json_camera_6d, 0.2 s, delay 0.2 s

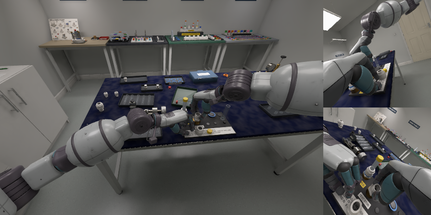R 190 34 643, 0 77 64, -45 -58 68, 19, tips 21 37 153, 34 78 154, 9 76 154. L 129 110 601, 58 58 57, -72 69 3, 0, tips 22 -45 152, 24 -73 155, 9 -54 93. Base. Head -1 40. Camera 507, 0 -76 -65
{"right": {"position": [0.190, 0.034, 0.643], "rotation": [-0.893, 0.286, -0.346, -0.449, -0.577, 0.682], "gripper": 0.019, "thumb": [0.021, 0.037, 0.153], "index": [0.034, 0.078, 0.154], "middle": [0.009, 0.076, 0.154]}, "left": {"position": [0.129, 0.110, 0.601], "rotation": [0.381, 0.431, -0.818, -0.723, 0.690, 0.027], "gripper": 0.000, "thumb": [0.022, -0.045, 0.152], "index": [0.024, -0.073, 0.155], "middle": [0.009, -0.054, 0.093]}, "base": [0.000, 0.000, 0.000], "head": [-0.023, 0.703]}

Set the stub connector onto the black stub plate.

{"right": {"position": [0.190, 0.038, 0.648], "rotation": [-0.999, -0.022, 0.028, 0.035, -0.643, 0.765], "gripper": 0.005, "thumb": [0.024, 0.064, 0.144], "index": [0.031, 0.063, 0.150], "middle": [0.008, 0.064, 0.148]}, "left": {"position": [0.130, 0.118, 0.610], "rotation": [0.381, 0.428, -0.819, -0.726, 0.688, 0.021], "gripper": 0.022, "thumb": [0.016, -0.022, 0.156], "index": [0.024, -0.074, 0.155], "middle": [0.009, -0.054, 0.093]}, "base": [0.000, 0.000, 0.000], "head": [-0.026, 0.704]}
